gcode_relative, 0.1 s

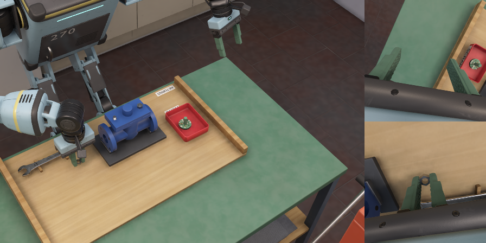R 549 -230 55, 1 0 -100, 4 -100 0, 16. L 519 371 226, 38 11 -92, 26 -97 -1, 80. Base. Camera 1468 -558 1341, -52 41 -75, 57 82 5

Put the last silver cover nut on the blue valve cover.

T1 G91 G1 X-0.7 Y2.8 Z3.9 A0.0 B0.1 C-0.3 S0.0
